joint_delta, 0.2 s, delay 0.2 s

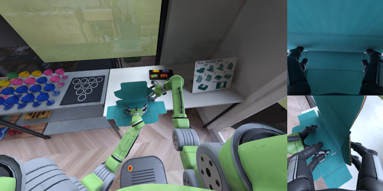R joints 7 -15 72 55 73 -115 67, 571 -112 914, 32 54 -78, 88 -47 4, 60, tips 18 -38 146, 18 38 147, -18 37 147, -18 -38 146. L joints -37 -12 18 92 -19 -64 -26, 544 -1 782, 82 -1 -57, 0 100 -1, 126, tips 16 86 139, 18 -86 139, -18 -83 140, -18 83 140. Torso joints 661. Base. Head -7 52. Camera 104 -9 1501, 62 -7 -78, -12 -99 0

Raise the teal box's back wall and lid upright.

R494387527612497400321501t500500500i500500500m500497499r500500500 L501504491487491510501500t503500500i500499500m500497498r500503498 E500500
